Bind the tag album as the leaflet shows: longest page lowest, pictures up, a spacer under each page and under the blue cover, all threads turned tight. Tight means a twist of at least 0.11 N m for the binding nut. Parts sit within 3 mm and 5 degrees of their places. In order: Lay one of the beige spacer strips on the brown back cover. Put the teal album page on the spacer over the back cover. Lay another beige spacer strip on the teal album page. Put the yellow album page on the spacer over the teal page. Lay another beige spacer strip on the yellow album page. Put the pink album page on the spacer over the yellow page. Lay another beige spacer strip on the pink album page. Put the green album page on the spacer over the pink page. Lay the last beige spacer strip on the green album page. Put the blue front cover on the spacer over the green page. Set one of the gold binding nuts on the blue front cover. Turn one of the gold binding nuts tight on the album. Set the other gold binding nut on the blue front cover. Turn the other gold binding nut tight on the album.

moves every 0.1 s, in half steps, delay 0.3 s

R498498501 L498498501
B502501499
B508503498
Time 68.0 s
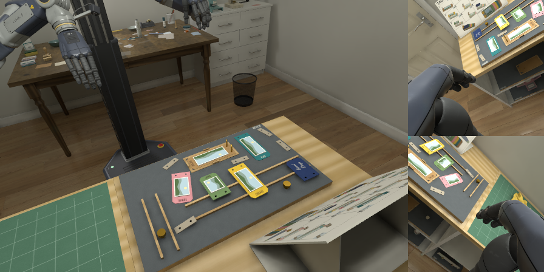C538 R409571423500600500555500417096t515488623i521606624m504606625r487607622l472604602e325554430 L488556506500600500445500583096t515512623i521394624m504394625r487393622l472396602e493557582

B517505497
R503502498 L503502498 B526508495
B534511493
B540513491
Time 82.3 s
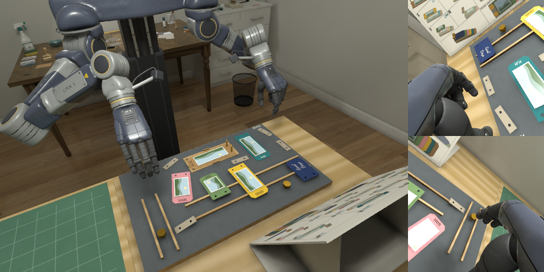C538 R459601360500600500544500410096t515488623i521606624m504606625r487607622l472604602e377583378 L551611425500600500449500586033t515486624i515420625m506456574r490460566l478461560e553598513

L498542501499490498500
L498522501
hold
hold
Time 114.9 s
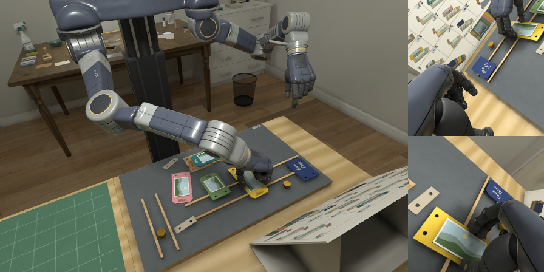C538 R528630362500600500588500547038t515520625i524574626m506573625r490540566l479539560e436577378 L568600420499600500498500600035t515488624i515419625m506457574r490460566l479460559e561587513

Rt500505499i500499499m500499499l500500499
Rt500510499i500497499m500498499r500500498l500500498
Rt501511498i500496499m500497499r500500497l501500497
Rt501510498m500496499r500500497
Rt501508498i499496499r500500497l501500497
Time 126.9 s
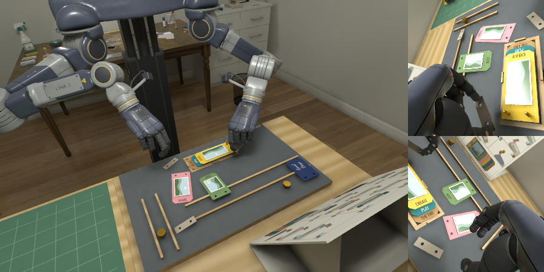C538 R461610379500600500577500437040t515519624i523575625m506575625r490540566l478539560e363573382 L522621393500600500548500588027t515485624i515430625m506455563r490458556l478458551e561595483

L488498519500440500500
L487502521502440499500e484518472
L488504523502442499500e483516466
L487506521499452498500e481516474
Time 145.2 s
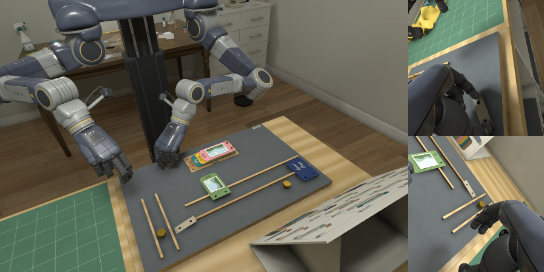C538 R438610357501600500578500438054t515512624i524581625m506582625r490540566l479539559e343565399 L466633389500600500564500577024t515480624i515425625m506456567r490459559l479460553e545599452

L554452517499462498500
L573468523500450500500
L579486526500444500500r499499499
L579496526500442500500
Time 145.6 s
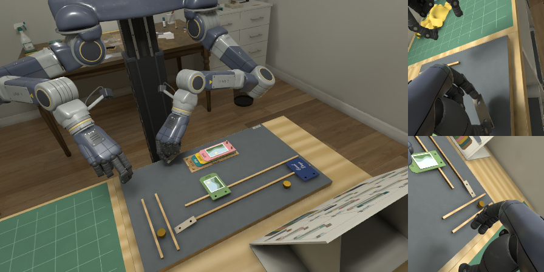C538 R438610357501600500578500438054t515512624i524581625m506582625r490540566l479539559e343565399 L469624389500600500557500582025t515480624i515425625m506456564r490459557l478459552e547597451

L577500525500444500500e507516544
L576502523501444497500e508512537
L578502524501442497500e503512533
L579500526502444499500e501514534
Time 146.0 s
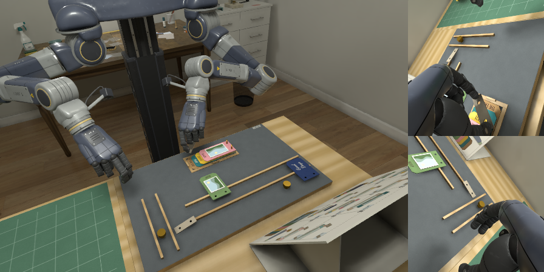C538 R438610357501600500578500438054t515512624i524581625m506582625r490540566l479539559e343565399 L484620394500600500525500597025t515480624i515425625m506455563r490458556l478458551e551600461

L578502524502450499500e500512537
L573504523501458497500e503508537
L555510519501474497500
L535512512500488500500
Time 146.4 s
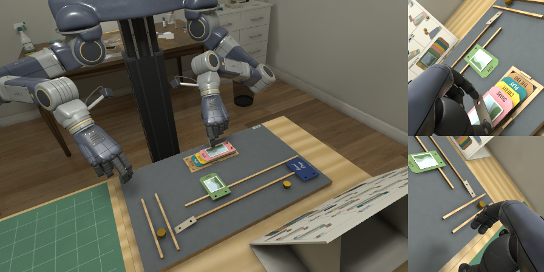C538 R438610357501600500578500438054t515512624i524581625m506582625r490540566l479539559e343565399 L503620399500600500477500597025t515480624i515425625m506455563r489458556l478458551e552603470

L517508506
L505502504502498499500
L499500503
hold
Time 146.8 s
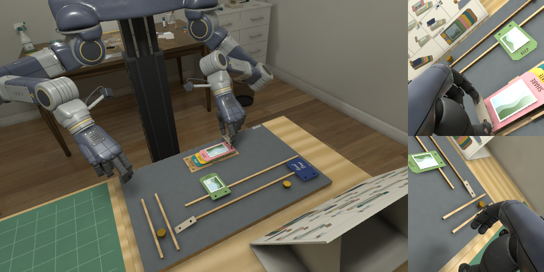C538 R438610357501600500578500438054t515512624i524581625m506582625r490540566l479539559e343565399 L515621403500600500457500590025t515480624i515425625m506455563r489458556l478458551e552605478

hold
hold
L501502502494502510500
L503506501489502518500
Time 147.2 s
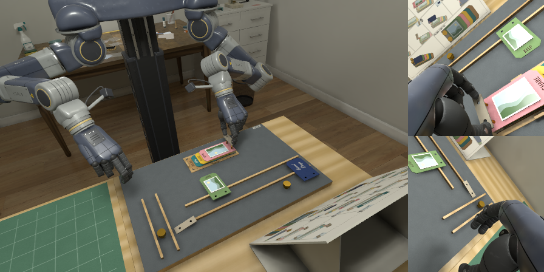C538 R438610357501600500578500438054t515512624i524581625m506582625r490540566l479539559e343565399 L516622403500600501456500590025t515480624i515425625m506455563r489458556l478458551e552605478

L504506502
L501506502498500504500
L500508500
L501510502
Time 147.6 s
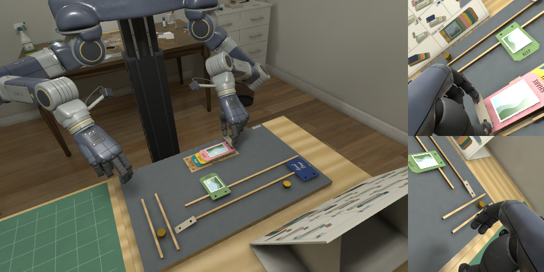C538 R438610357501600500578500438054t515512624i524581625m506582625r490540566l479539559e343565399 L516623403493600496457500590025t515480624i515425625m506455563r489458556l478458551e551607484

L499512503
L499514503
L499514503
L501510502
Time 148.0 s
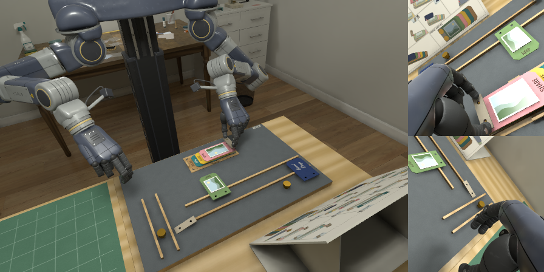C538 R438610357501600500578500438054t515512624i524581625m506582625r490540566l479539559e343565399 L516625402492600496457500590025t515480624i515425625m506455563r489458556l478458551e550608486

L501506502
hold
hold
hold
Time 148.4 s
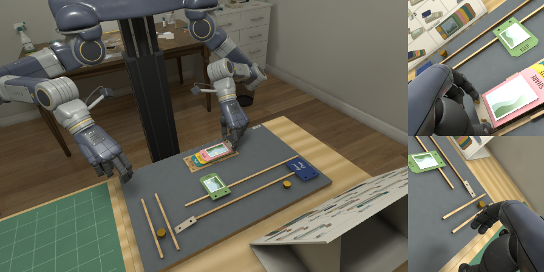C538 R438610357501600500578500438054t515512624i524581625m506582625r490540566l479539559e343565399 L516627402492600496457500590025t515480624i515426625m506455563r489458556l478458551e548609488

R523504503500516500500t500505500i500495500m500495500 Lt500491498i501509498m500500501r500500501
R545510506502532499500 Lt500497500i500503500m500501505r500500503l500500502
R561512509502544499500t500505500i500495500m500495500 Lt500505500i500496500m500499507r501502508l501503505
R565512509502554499500t500504500i500496500m500496500 Lt500507500i500493500m500501509r500501506l501503506
R564512507501560497500t500502500i500499500m500498500 L501496502t500508500i500493500m500501507l501502505
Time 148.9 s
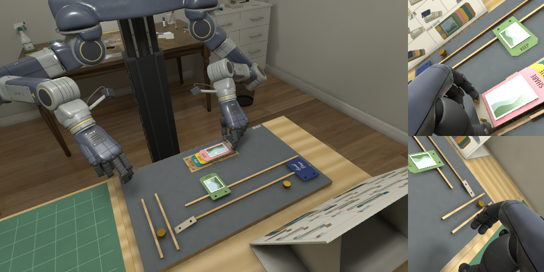C538 R440611357501600500575500434052t515513624i524580625m506580625r490540566l479539559e345565397 L516628403492600496457500590025t515480624i515426625m506455563r489458556l478458551e548609489

R560512507501562497500t500507499i500497500m500496499r500500498l500500499e608518431 L499490503t500504500r500500502l500500504
R556512509501560497500t500501500i500499500m500499500r500500499l500500501e613514440 L498482501r500500502l500500502e511490487
R553510509501560497500t500506499i500496500m500496499r500500499l500500499e616518454 L504474502r500500502
R551510508499560498500t500498500i500500501m500501500r500500501l500500501e616522465 L528470512500504500500
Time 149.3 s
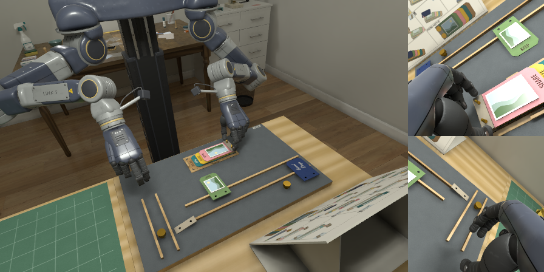C538 R453614358502600501545500411041t515519624i524575625m506575625r490540566l479539559e361570382 L516628402492600496457500590033t515486624i515420625m506457573r490459563l479461557e548609488

R551510508499560498500i500501500e618520476 L554468522500508500500r500501501
R552510510499560498500e615502483 L574464529501514497500
R552512510499560498500e612474486 L585460532502520496500
R552512507498560497500e609460493 L588458533501524495500
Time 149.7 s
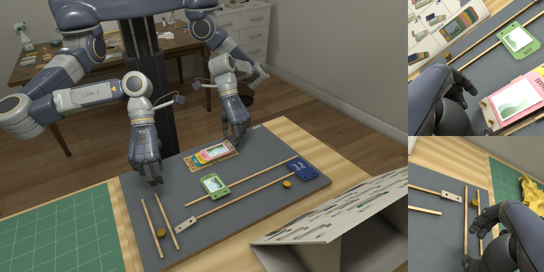C538 R465616359505600500500500400034t515523624i524572625m506572625r490540565l479539559e386574372 L518623403492600496458500591035t515488624i515419625m506457574r490459565l478461559e551607488

R552510507498560497500e604454500 L588458533501526495500
R555510508498558497500e605456511 L585460532501528495500
R558510508498558497500e604458521 L585460532500528496500
R564512507498558497500e609466534 L585458532500524496500
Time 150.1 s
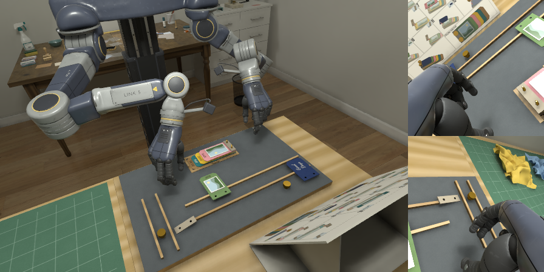C538 R477619360506600497456500410038t515520624i524574625m506574625r490540566l478539560e411570369 L537614410495600498471500596035t515488624i515419625m506457574r490460566l478461559e556599501

R566512506496556498500e607480545 L582460531500522496500
R557512507499542498500e586496545 L568466526501516497500
R542510506499524498500 L550474519502508499500
R522506501 L527484510501504497500
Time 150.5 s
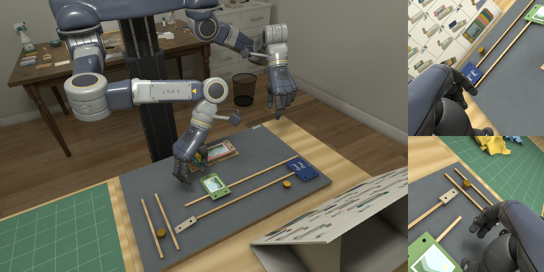C538 R491622362506600492421500438038t515520624i524574625m506574625r490540566l478539560e434561373 L556606416498600499490500600035t515488624i515419625m506457574r490460566l478461559e559591511

R504500500499502498500
hold
R496498500
hold
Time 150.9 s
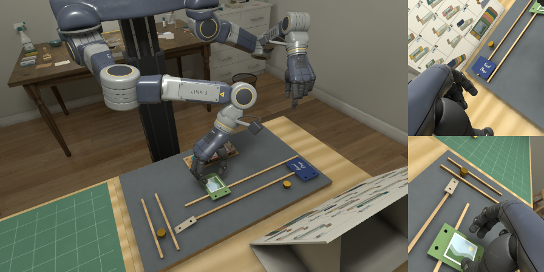C538 R501624363504599490410500456038t515520624i524574625m506574625r490540566l478539560e448561381 L568600421499600500498500600035t515488624i515419625m506457574r490460566l478461559e561586513

hold
R496500500
R495500499 L496500500
hold
R496498500
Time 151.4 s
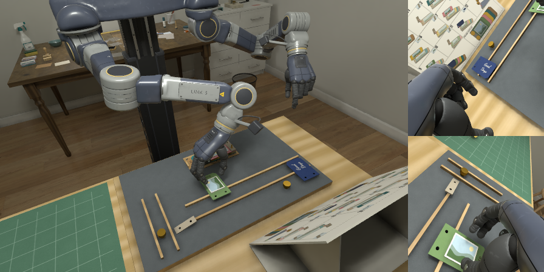C538 R501624363505599490410500457038t515520624i524574625m506574625r490540566l478539560e447561381 L568600421500600500498500600035t515488624i515419625m506457574r490460566l478461559e561586513

R497498502 L497498502
hold
R498504501
R498514501
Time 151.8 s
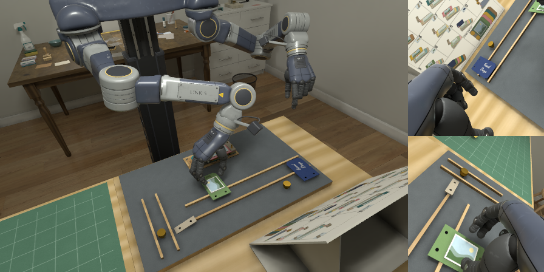C538 R500624362505599490410500457038t515520624i524574625m506574625r490540566l478539560e447561381 L568601420500600500498500600035t515488624i515419625m506457574r490460566l478461559e561587513

R498520501
R499520503
R499518503
R500514500
R497510499
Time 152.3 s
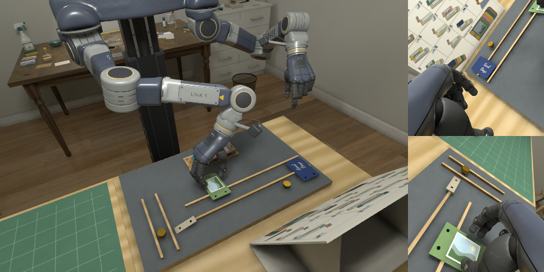C538 R501627362505599490410500457038t515520624i524574625m506574625r490540566l478539560e447563381 L568600421500600500498500600035t515488624i515419625m506457574r490460566l478461559e561587513

R497506499
hold
R498500501
hold
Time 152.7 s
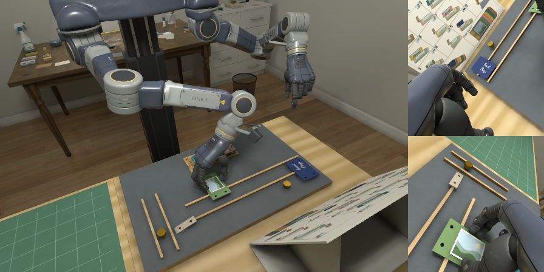C538 R501630362505599490410500457038t515520624i524574625m506574625r490540566l478539560e448565382 L568600421500600500498500600035t515488624i515419625m506457574r490460566l478461559e561587513

R497500502
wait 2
R498500501t500504500i500495500m500496500
hold
Rt500504500i500501500m500496500
R498502501t500504500m500496500
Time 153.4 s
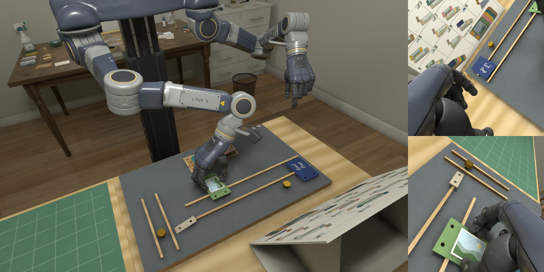C538 R501631362505599490410500457038t515520624i524574625m506574625r490540566l478539560e448565382 L568600421500600500498500600035t515488624i515419625m506457574r490460566l478461559e561587513

Rt500504500i500502500m500501500
Rt500504500
Rt500505500
Rt500505500
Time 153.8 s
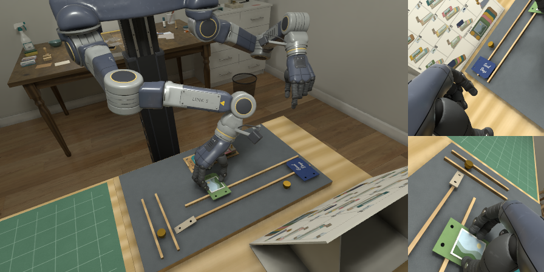C538 R501631362505599490410500457034t515522624i524573625m506571625r490540566l478539560e448565382 L568600421500600500498500600035t515488624i515419625m506457574r490460566l478461559e561587513

Rt500505500
Rt500506500
hold
Rt500506499
Rt500502499
Rt500507498i500497499m500498499r500500499l500500499
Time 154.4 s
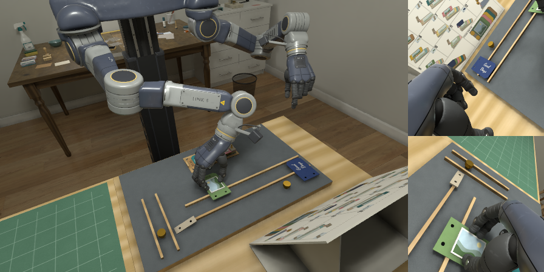C538 R501630362505599490410500456031t515527625i524574625m506572625r490540566l478539560e448565382 L568600421500600500498500600035t515488624i515419625m506457574r490460566l478461559e561587513

Rt501512497i500494499m500495499r500500497l501500497
R496500500t501516496i499493499m500493499
R494488501r500500497l501501497
R495474507500496500500m500493498r500500497l501500497
R497460518503480501500l501500498e489474488
R499454531503464501500r500500497l500500498e484466484
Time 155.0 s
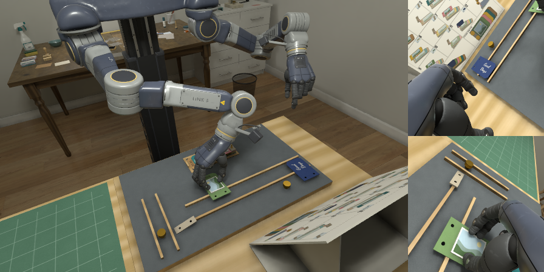C538 R501630363505599490410500456028t515528624i523570625m506572626r490540563l479539557e448565382 L568601421500600500498500600035t515488624i515419625m506457574r490460566l478461559e561587513

R500462537501452502500l500500498e482472485
R502476540504446502500e480478486
R504488539504442502500r500501498l500501498e484482488
R503494537502442503500e485484490
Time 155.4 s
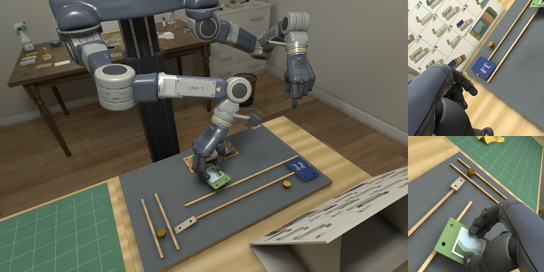C538 R501622367506600492420500440027t514529624i523570625m507573626r490540560l479540554e445560379 L568600421500600500498500600035t515488624i515419625m506457574r490460566l478461559e561587513

R504496539502442503500e485484490 Le501504495
R504498539502442503500r500501499l500501499e486486492
R505498536502442503500e483486491
R505496536502442503500e483488491
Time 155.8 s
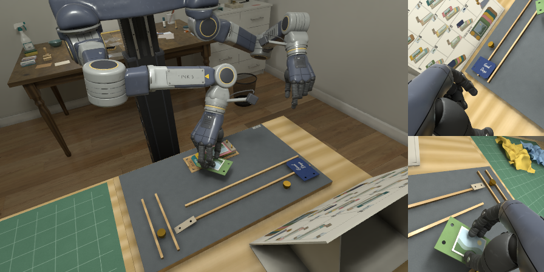C538 R503620376506600497453500412024t514531624i523566624m507575626r490541558l479541552e441556376 L568600421500600500498500600035t515488624i515419625m506457574r490460566l478461559e560586513

R504498539500442504500r499501499e484488493
R505500541500442504500e484484493
R506500547500442504500e487488494
R507500549499444503500e491490496
